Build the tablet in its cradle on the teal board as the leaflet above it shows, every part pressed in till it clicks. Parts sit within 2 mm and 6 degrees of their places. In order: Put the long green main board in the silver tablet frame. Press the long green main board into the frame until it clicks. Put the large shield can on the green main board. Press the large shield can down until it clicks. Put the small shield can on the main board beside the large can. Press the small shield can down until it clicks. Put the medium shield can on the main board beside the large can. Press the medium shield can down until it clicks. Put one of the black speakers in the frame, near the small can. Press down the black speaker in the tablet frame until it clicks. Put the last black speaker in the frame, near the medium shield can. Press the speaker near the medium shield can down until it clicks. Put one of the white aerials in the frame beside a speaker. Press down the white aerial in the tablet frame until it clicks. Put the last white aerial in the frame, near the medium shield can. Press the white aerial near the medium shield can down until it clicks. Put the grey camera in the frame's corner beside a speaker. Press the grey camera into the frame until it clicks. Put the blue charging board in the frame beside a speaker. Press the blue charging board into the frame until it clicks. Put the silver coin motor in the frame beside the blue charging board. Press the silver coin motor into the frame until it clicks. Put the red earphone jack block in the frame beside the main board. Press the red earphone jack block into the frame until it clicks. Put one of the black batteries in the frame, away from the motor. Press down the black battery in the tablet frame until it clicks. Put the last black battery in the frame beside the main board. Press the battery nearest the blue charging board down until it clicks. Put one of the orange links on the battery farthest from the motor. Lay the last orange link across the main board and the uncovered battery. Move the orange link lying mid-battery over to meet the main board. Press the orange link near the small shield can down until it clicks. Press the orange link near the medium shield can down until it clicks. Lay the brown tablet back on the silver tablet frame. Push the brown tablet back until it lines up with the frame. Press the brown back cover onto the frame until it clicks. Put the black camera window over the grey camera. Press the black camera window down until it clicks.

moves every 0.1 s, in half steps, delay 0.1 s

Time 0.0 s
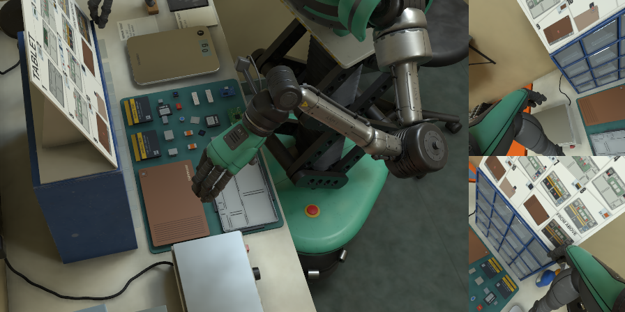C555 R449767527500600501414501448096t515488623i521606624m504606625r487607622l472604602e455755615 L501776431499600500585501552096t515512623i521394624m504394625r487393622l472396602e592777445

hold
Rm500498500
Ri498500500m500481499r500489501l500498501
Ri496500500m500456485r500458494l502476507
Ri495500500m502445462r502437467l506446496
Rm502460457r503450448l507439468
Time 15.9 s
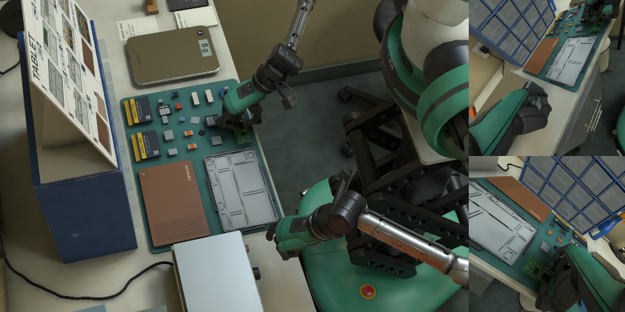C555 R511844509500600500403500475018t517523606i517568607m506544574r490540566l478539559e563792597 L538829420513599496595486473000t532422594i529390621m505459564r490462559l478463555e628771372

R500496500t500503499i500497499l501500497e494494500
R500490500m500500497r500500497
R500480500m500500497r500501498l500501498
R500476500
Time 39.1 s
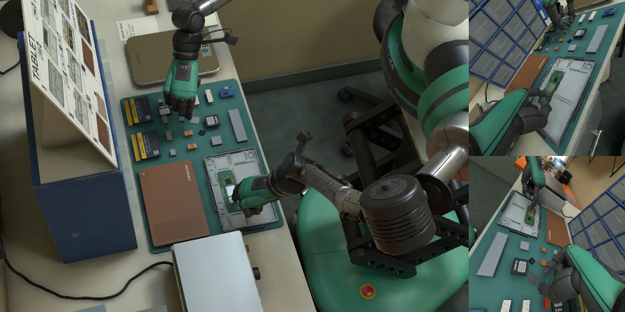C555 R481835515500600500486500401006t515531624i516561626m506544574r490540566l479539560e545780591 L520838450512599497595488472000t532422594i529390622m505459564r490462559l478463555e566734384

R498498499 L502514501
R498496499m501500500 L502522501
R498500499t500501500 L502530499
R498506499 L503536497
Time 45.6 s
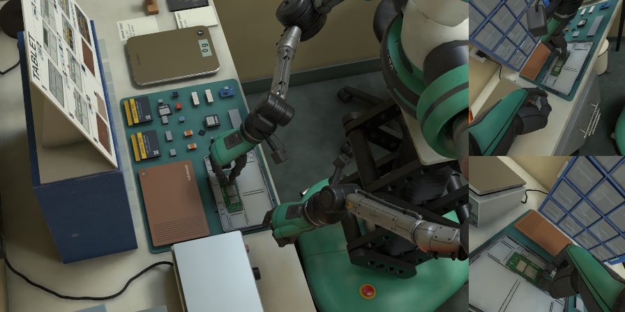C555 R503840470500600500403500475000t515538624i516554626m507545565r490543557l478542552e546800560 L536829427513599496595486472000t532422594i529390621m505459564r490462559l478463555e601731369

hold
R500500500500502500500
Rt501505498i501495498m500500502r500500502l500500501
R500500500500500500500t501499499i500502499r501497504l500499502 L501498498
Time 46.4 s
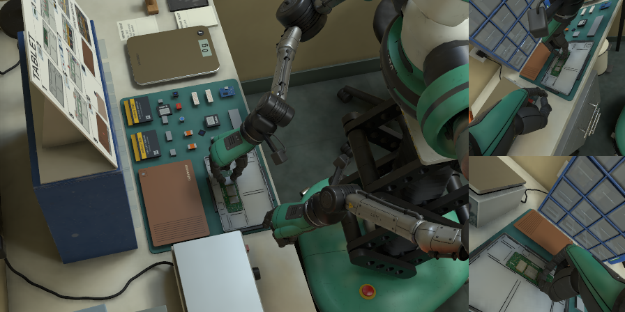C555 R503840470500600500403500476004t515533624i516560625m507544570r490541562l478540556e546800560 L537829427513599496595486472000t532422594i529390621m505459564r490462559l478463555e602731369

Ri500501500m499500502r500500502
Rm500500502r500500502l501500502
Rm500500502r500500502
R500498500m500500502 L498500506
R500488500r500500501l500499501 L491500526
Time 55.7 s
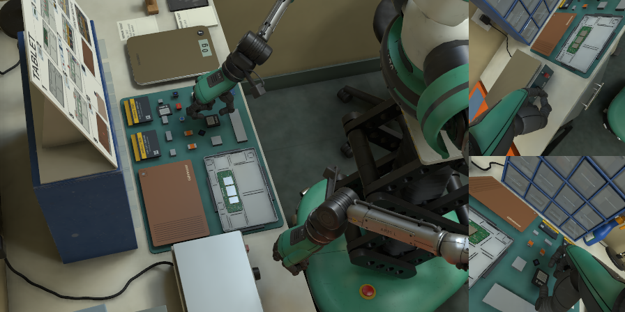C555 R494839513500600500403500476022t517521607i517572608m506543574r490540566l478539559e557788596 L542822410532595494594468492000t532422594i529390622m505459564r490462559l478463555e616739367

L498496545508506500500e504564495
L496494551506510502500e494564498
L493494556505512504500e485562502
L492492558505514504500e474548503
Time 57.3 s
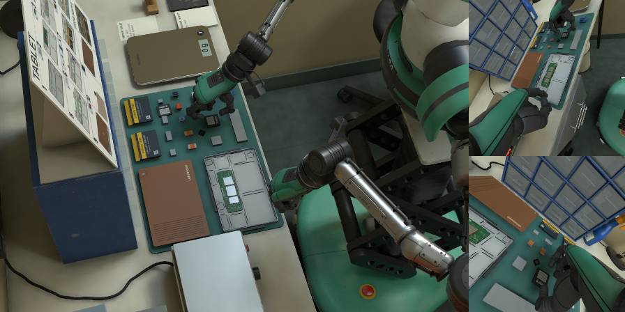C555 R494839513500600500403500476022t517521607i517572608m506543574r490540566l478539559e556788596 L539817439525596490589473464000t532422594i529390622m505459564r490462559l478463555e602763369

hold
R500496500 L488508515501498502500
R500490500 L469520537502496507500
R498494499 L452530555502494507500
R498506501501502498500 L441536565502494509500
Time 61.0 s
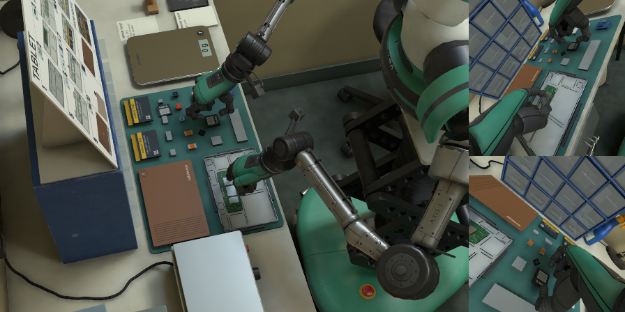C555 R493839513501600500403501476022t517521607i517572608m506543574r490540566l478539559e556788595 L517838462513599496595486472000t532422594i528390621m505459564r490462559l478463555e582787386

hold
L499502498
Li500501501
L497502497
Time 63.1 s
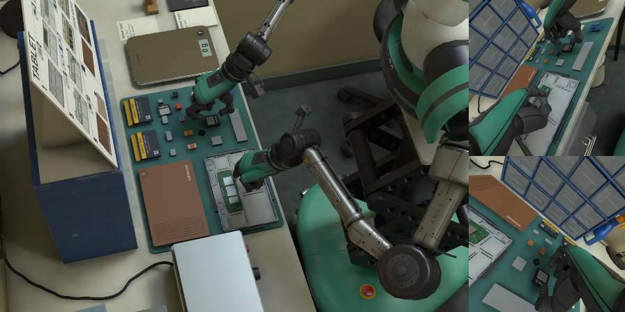C555 R493839513501600500403501476022t517521607i517572608m506543574r490540566l478539559e556788595 L521838464513599496595486472000t532422594i529390622m505459564r490462559l478463555e583788386

L494510500
L492504498
Li500499499
L497500497
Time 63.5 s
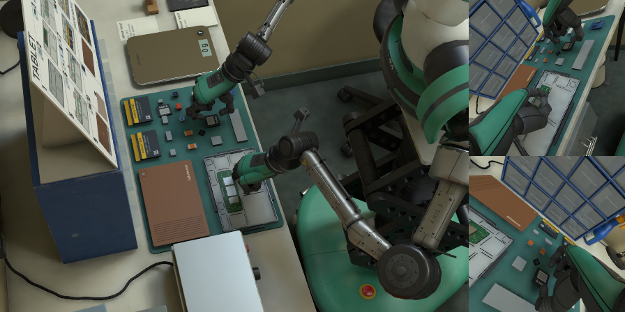C555 R494839513501600500403501476022t517521607i517572608m506543574r490540566l478539559e556788595 L520839464513599497595487471000t532422594i529392622m505459564r490462559l478463555e583788386

L499494498
L500488500
L502480501e493490496
L500478500
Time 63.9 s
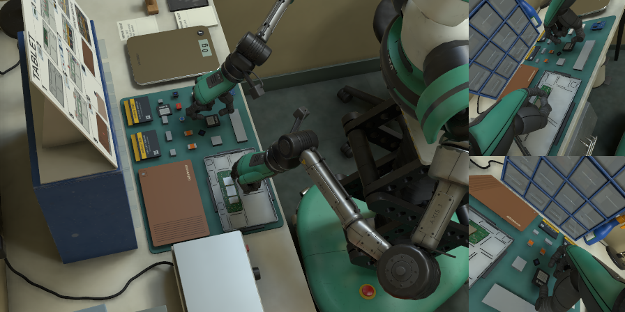C555 R493839513501600500403501476022t517521607i517572608m506543574r490540566l478539559e556788595 L520837464513599496595486472000t532422594i529390621m505459564r490462559l478463555e582787386

L490480491
L481484486
L482490489i500501500
hold
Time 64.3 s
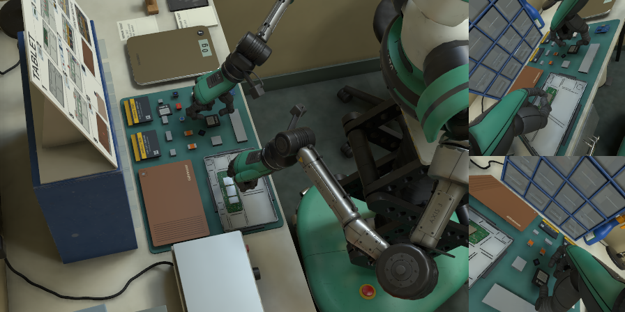C555 R493839513501600500403501476022t517521607i517572608m506543574r490540566l478539559e556788595 L517833462513599496595486472000t532422594i529390621m505459564r490462559l478463555e581785385

hold
hold
L502510499503498513500
L504522499507498527500
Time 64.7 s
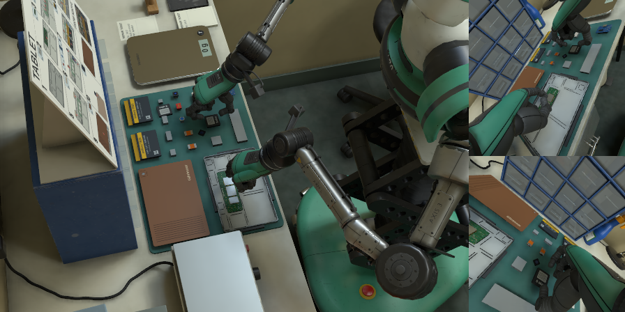C555 R493839513501600500403501476022t517521607i517572608m506543574r490540566l478539559e556788595 L517834462510599497596490472000t532422594i529391621m505459564r490462559l478463555e582785385

L508526500510500532500
L506524500510500532500
L504526501510500532500
L501528502510500532500
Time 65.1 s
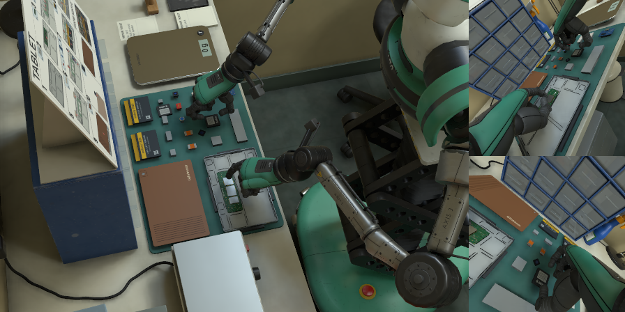C555 R493839513501600500403501476022t517521607i517572608m506543574r490540566l478539559e556788595 L517840462484599505595517473000t532422594i529391621m505459564r490462559l478463555e593787381

L501526502509500534500
L502524501508500531500
L502526501505500518500
L500524500502500507500
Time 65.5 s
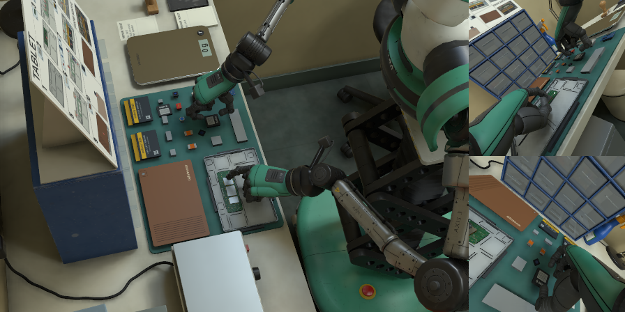C555 R493839513501600500403501476022t517521607i517572608m506543574r490540566l478539559e556788595 L516846463468594510590534474000t532422594i529391621m505459564r490462559l478463555e601791382

L496514499
L493506496i500501501
hold
L497502497
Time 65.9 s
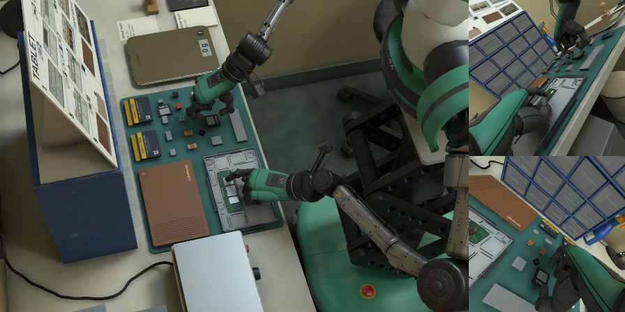C555 R494839513501600500403501476022t517521607i517572608m506543574r490540566l478539559e556788595 L516847462466594510590535473000t532422594i530389621m505459564r490462559l478463555e601792382

L499490498
L499478498499500496500i499502501
L498470499495500486500
L500472500492500475500i500499500e458478495
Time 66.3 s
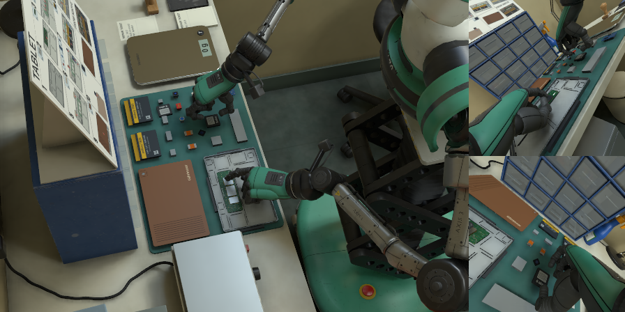C555 R493839513501600500403501476022t517521607i517572608m506543574r490540566l478539559e556788595 L516843462470595509591531473000t532422594i529391622m505459564r490462559l478463555e600790381

L502474501490500468500e451478499
L502474499489500466500e451482503
L502474501491500466500e452486508
L499474502490500468500
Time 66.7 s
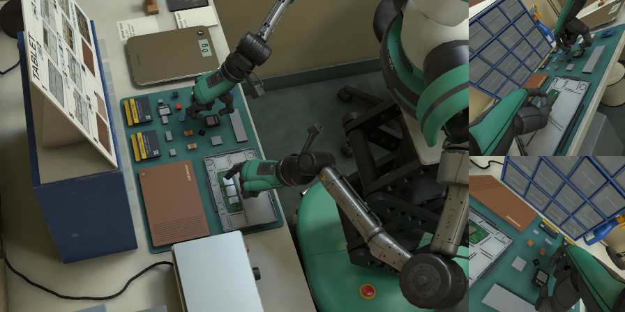C555 R493839513501600500403501476022t517521607i517572608m506543574r490540566l478539559e556788595 L517838462493600502596507472000t532422594i529390622m505459564r490462559l478463555e590786382

L496474501490500468500
L496478501491500471500
L498486501495502480500
hold
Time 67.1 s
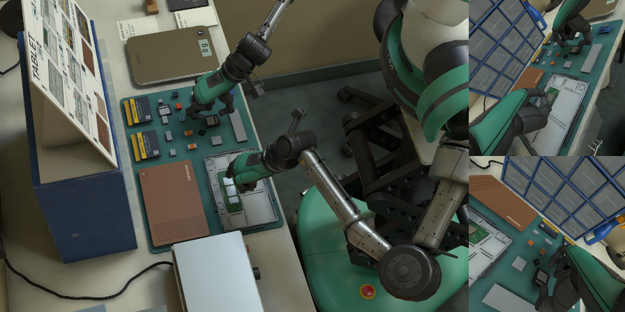C555 R493839513501600500403501476022t517521607i517572608m506543574r490540566l478539559e556788595 L517834462513599496595486472000t532422594i529390622m505459564r490462559l478463555e581785385

hold
hold
L516504511
L530510521
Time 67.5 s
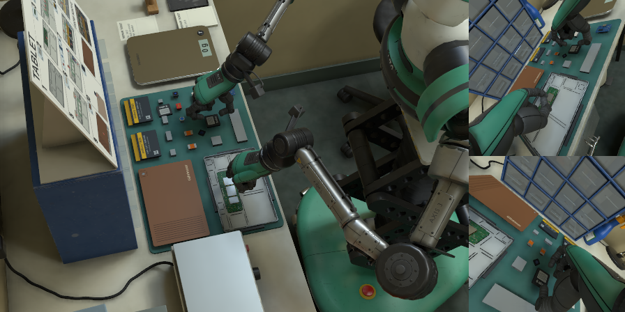C555 R493839513501600500403501476022t517521607i517572608m506543574r490540566l478539559e556788595 L518834462513599496595486472000t532422594i529390622m505459564r490462559l478463555e581785385

L522516517
L509520507
L502520501
L498516499
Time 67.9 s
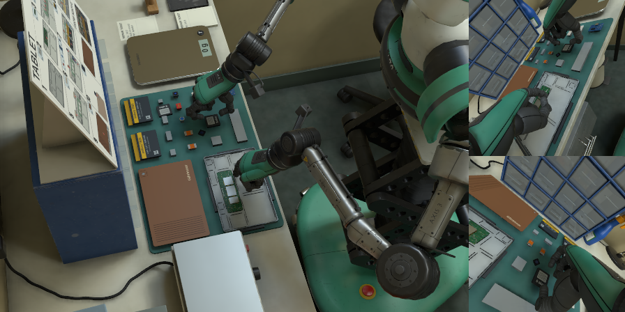C555 R493839513501600500403501476022t517521607i517572608m506543574r490540566l478539559e556788595 L521838465513599496595486472000t532422594i529390622m505459564r490462559l478463555e582787386

L494510498
L490504499
L492500498i500499499
hold
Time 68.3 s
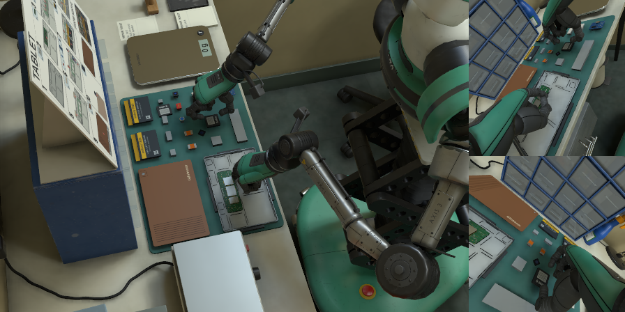C555 R494839513501600500403501476022t517521607i517572608m506543574r490540566l478539559e556788595 L520839465513599497595487471000t532422594i529392622m505459564r490462559l478463555e582787386

L501494498i499498499
L502488499
L502482501
L500478500
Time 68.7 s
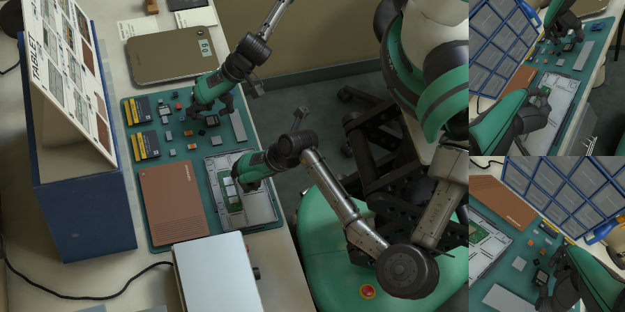C555 R493839513501600500403501476022t517521607i517572608m506543574r490540566l478539559e556788595 L520837464513599496595486472000t532422594i528390621m505459564r490462559l478463555e582787386

L490478491
L480484482
L483492485
hold
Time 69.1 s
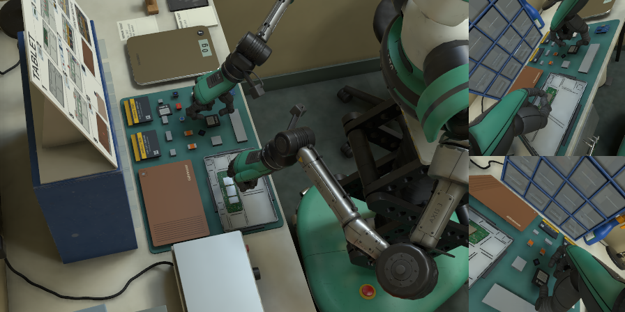C555 R493839513501600500403501476022t517521607i517572608m506543574r490540566l478539559e556788595 L517833462513599496595486472000t532422594i528390621m505459564r490462559l478463555e581785385

hold
hold
R502490501
R502486501
R500494500
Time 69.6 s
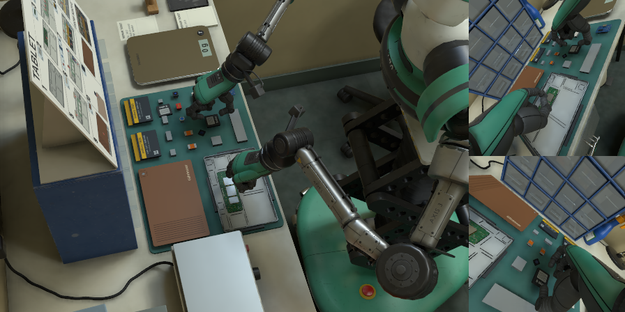C555 R494838513501600500403501476022t517521607i517572608m506543574r490540566l478539559e556788595 L517834462513599496595486472000t532422594i528390621m505459564r490462559l478463555e581785385

R500508500
hold
hold
R500500500
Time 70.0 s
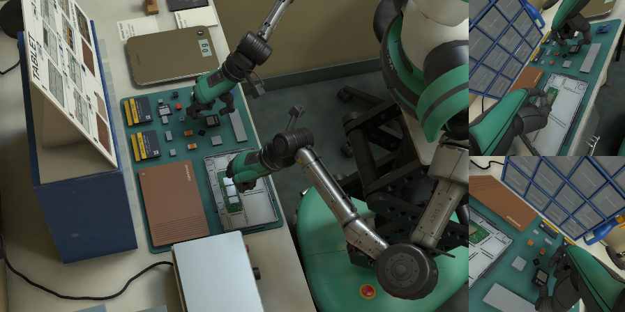C555 R494839513501600500403501476022t517521607i517572608m506543574r490540566l478539559e556788595 L517834462513599496595486472000t532422594i528390621m505459564r490462559l478463555e581785385

hold
R500502500 L500502500
R500512500 L500512500
R501522498 L500524500
R502522499 L500526500
R500514500 L500518500
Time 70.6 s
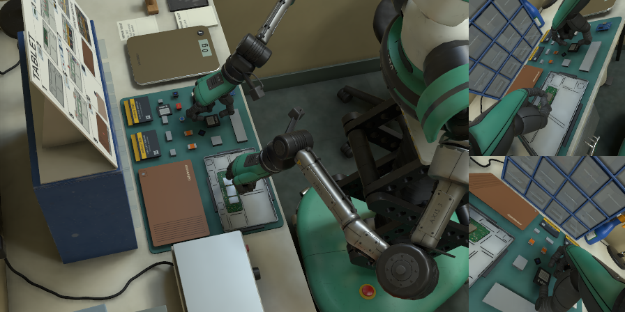C555 R494842513501600500403501476022t517521607i517572608m506543574r490540566l478539559e557789595 L517837462514599496595486472000t532422594i528390621m505459564r490462559l478463555e582786386

R499506502 L500508500
R500502500
L502502501
Li501500500
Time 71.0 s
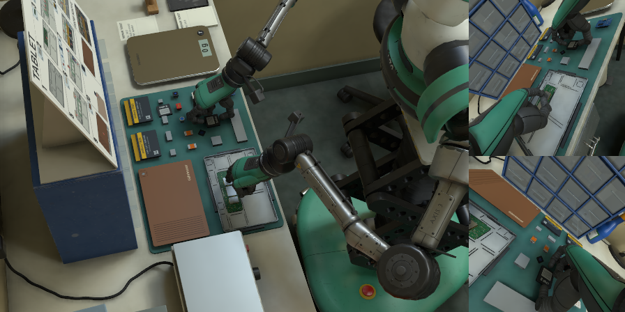C555 R494843513501600500403501476022t517521607i517572608m506543574r490540566l478539559e557790595 L517838462513599497595487472000t532422594i528390621m505459564r490462559l478463555e582787386

Rt500503500i500497500 L500504500
Rt500505500i500495500 L502510501
Rt501505500i501495500 L502520499i501500500
Ri501495500 L502528499e499502502
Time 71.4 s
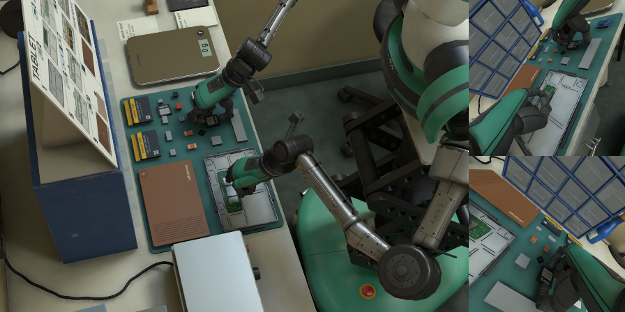C555 R494843513501600500403501476016t517525607i517568608m506543574r490540566l478539559e557790595 L517839462511599498595489472000t532422594i528390621m505459564r490462559l478463555e583787385

R500502500498500499500t500498499i500499499 L502534499497500495500
R498502501t499501498i500497498m500500498r500500498l501500499 L502534499
Rt499503498i500497498m500500497r500500497l501500497 L503530497
Rt500504499i500497499m500500497r500500497 L501512498i503500500
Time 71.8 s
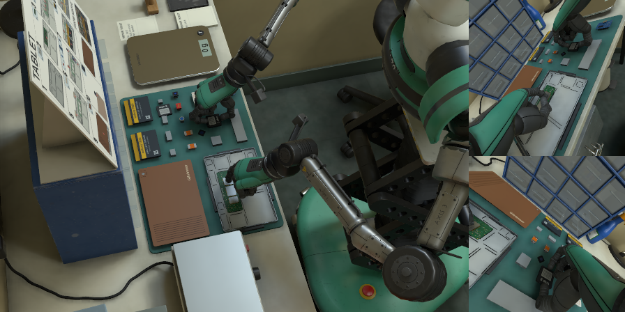C555 R494843513501600499403500476017t517524606i517568607m506543573r490540564l479539558e558790595 L517840462507600499596493472000t532422594i528390621m505459564r490462559l478463555e584786385

Ri501496499m500500497r500500497l501500497 L501496498
R496496499i501495499m500500497r500500497 L498494499i502501501
R500490500m500500497r500500497l500500498 L499496502496500493500
R502480501m500500497r500500497l500501498
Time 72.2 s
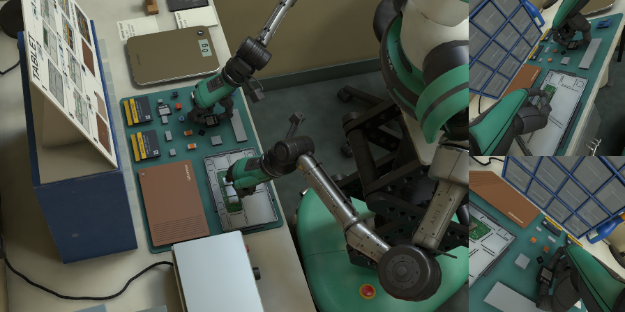C555 R494842513501600499403501476016t517524607i517568608m506543569r490540561l479539555e557789595 L517839462512599497595488472000t532422594i530390622m505459564r490462559l478463555e582786385

R499476502
R498484499m500500497r500501498l500501498
R500494500
Li500499500
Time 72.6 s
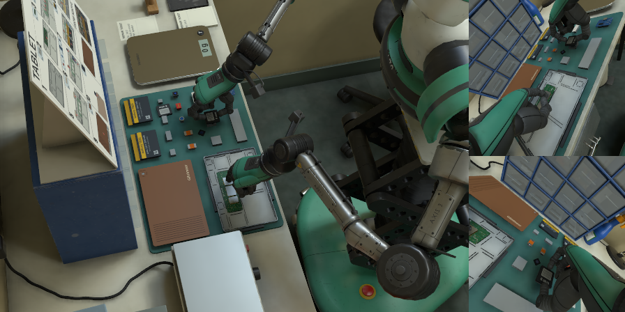C555 R494839513501600499403501476016t517525607i517568608m506543565r490541558l479540552e557788595 L517838462513599496595487472000t532422594i530389621m505459564r490462559l478463555e582786386

Rm500501499r499501499l500501499 Li499500500
L500500500i500499500
L500486500i500499499
R500498494 L501472496
R507494467 L515466475499500498500i499501500
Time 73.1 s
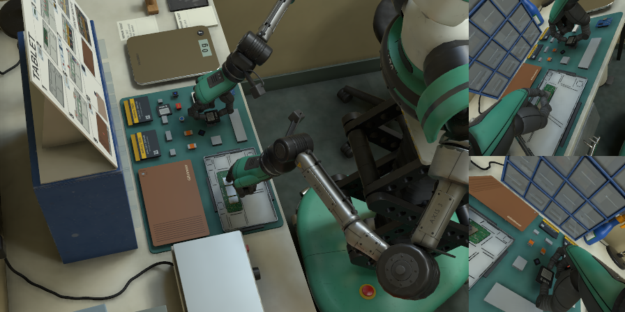C555 R494839513501600499403501476017t517525607i517568608m506544564r490542557l478541552e557789595 L517836462513599496595486472000t532422594i530388621m505459564r490462559l478463555e581785385

R516490436e475520456 L530468450498502493500i499502500
R520492412e468528435 L540474430498502491500
R523496401e469534423 L543480419498502493500
R524500397e473534416 L545486413498502493500
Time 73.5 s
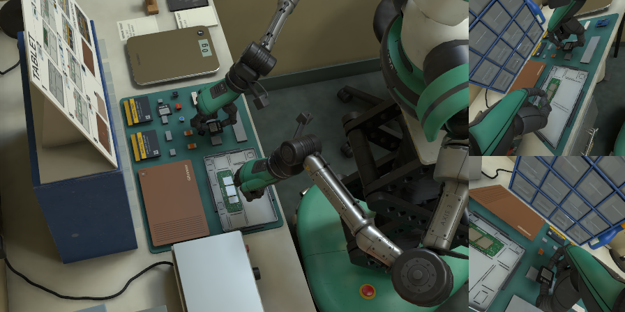C555 R497838499501600499403501476017t517525607i517568608m506544564r490542557l478541552e551794583 L524830450517598495594482472000t532422594i529391621m505459564r490462559l478463555e591776376

R524498399e476528413 L541490410498504491500
R524500399e481522410 L539492409498504491500
R524504399e484518408 L536494408498502491500
R526504399 L534494408498502493500
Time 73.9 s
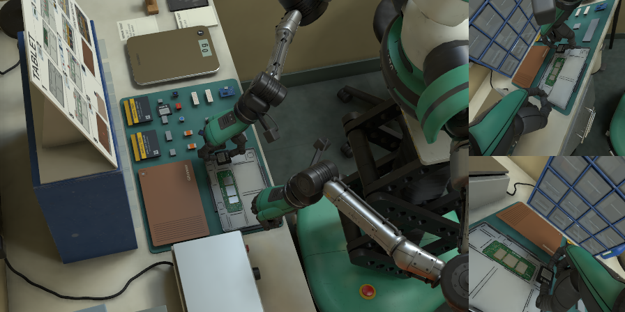C555 R502838474501600499403501476017t517525607i517568608m506544564r490542557l478541552e546799563 L534828429522597492592476469000t532422594i529390621m505459564r490462559l478463555e607761368

R526506399 L530496407498502493500
R524506399499500502500 L528496406498502493500
R523510403 L525498407498502491500
R520514420 L519498422498502491500
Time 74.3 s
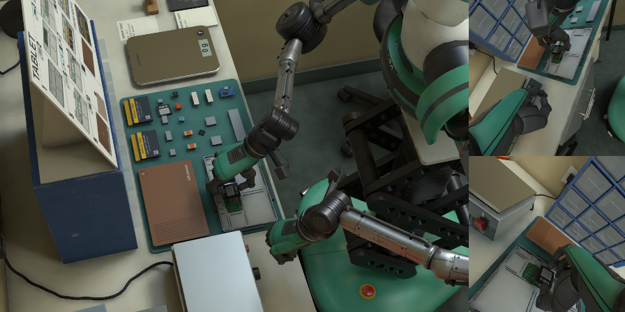C555 R507840455501600500403501476017t517525607i517568608m506544564r490542557l478541552e546801543 L539827411526596490591472469000t532422594i529390621m505459564r490462559l478463555e619747366

R513516444e504494449 L513498444498502493500
R506512471 L507498469
L503498490499500498500
hold
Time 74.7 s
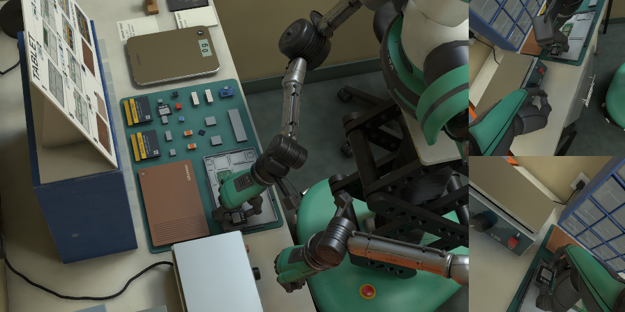C555 R509842445500600500403500476017t517525607i517568608m506544564r490542557l478541552e547800536 L542827400530595489589469468000t532422594i529390621m505459564r490462559l478463555e621744367

L499500502
hold
R499504502 L500500500
R499510502
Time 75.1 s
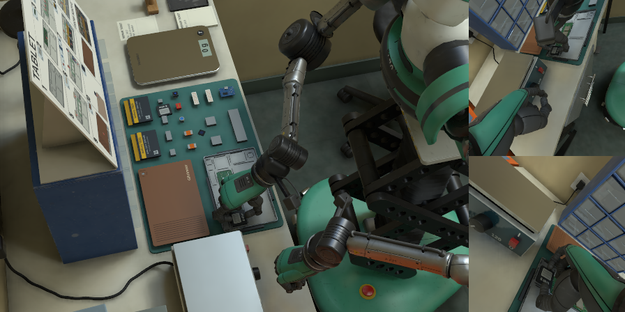C555 R509842445500600499403500476017t517525607i517568608m506544564r490542557l478541552e547800536 L542827400530595489589468468000t532422594i529390621m505459564r490462559l478463555e621744367

R499510502
R500506500
R500504500
hold
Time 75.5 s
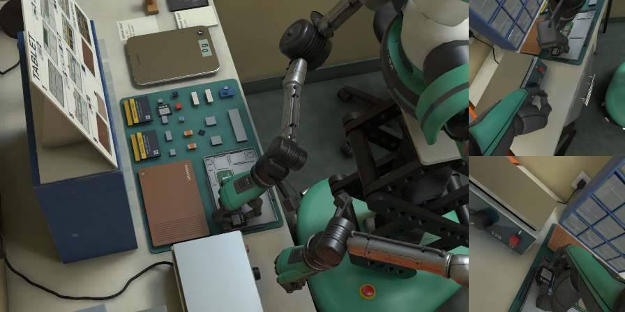C555 R509844445500600499403500476017t517525607i517568608m506544564r490542557l478541552e547801536 L542827401530595489589468468000t532422594i529390621m505459564r490462559l478463555e621744367

hold
Rt500502499i500496498r500501500 L500500500
Rt500501500i500499500r500501500 L499500498
Rt500499500i500501500r500499500
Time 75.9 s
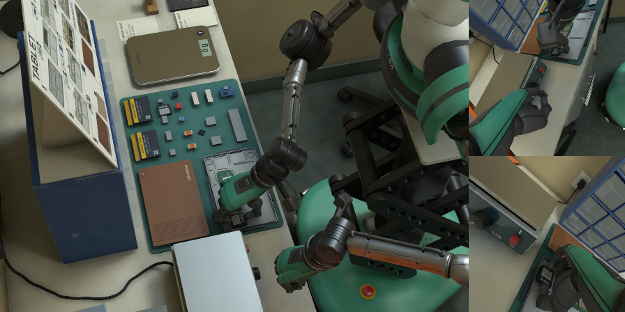C555 R509844445500600499403500476017t517524607i517568608m506544564r490542557l478541552e547801536 L542827400530595489589468468000t532422594i529390621m505459564r490462559l478463555e621744367

R500498500t500498500r500499500 L500500500
R500488500t500497500i500503500
R496478505500498500500t499496500i499505500m500500502r500500502l500500501 L500500506
R484478529500488500500i499505500m500499505 L495500534501492504500
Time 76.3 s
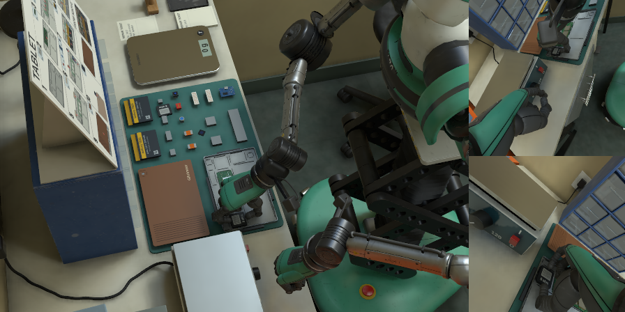C555 R509842445500600499403500476022t517521607i517571608m506544565r490541558l478541552e547800536 L541827401530595489589468468000t532422594i529390621m505459564r490462559l478463555e621744367

R468484556500476500500m500500506r500499506l501498505 L490500566502482509500
R458488576500464500500m500500506l500499504 L484502589502478509500
R454492585500454500500m500500505r500500504l500499502e479476608 L479502598502478509500
R451496588500450500500r500500502l500500502e482466611 L472502600501478511500
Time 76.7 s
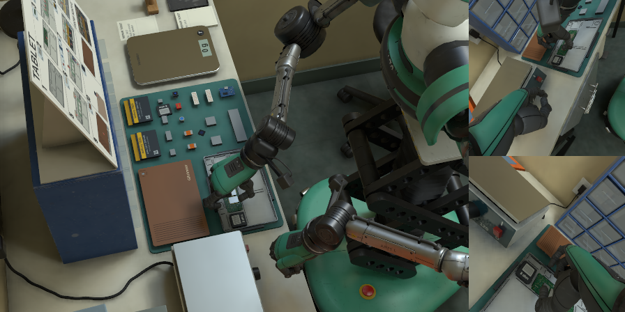C555 R501840460500600500412500453024t516520607i516574608m506544572r490540563l478540556e543798555 L538828418526597494595474481000t532422594i529390621m505459564r490462559l478463555e615752366

R449496588500448500500r500500502 L467504597501478511500
R451498588499448498500r500500502 L457506590501478511500e423582522
R451498588499448498500l501500502 L451512580501478511500
R451498588499448498500 L453520558501478513500
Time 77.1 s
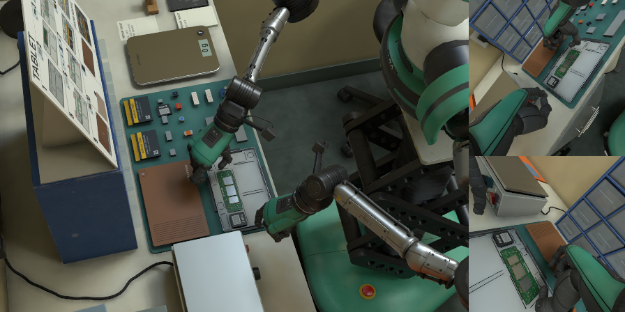C555 R491839478501600500436500423025t516520607i516574608m506544574r490540566l478540558e541789574 L529829437519598499598481496000t532422594i529390621m505459564r490462559l478463555e599769371

R451500588498448499500 L466526534499480510500
R451500588498448499500 L482518514500488506500
R451500588500448500500
R451500586500448500500 L500500500499500502500
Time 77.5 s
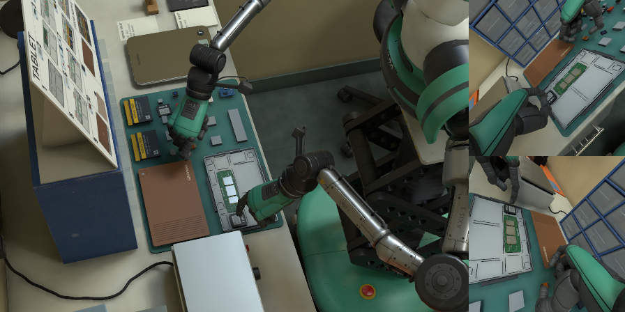C555 R481839495501600500465500406025t516520607i516574608m506544574r490540566l479540559e541782582 L524833442514599501599486506000t532422594i529390621m505459564r490462559l478463555e594776375

R453502587500448500500
R453504587499448498500
R454504583499450498500
R463508567500458500500
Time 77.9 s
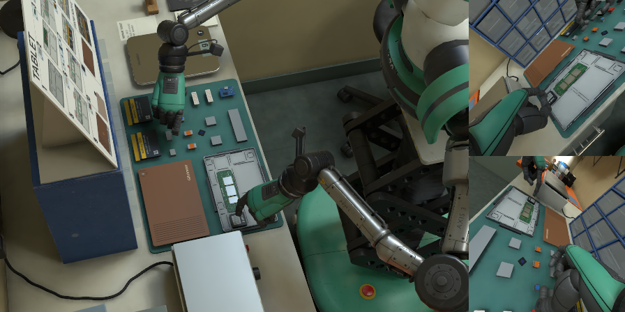C555 R470840516502600499506499400025t516520607i516574608m506544574r490540566l479540559e537780578 L524833442513599501599487506000t532422594i529390621m505459564r490462559l478463555e594776375

R474508549501468502500
R486506527502482501500
hold
R499500502502498501500
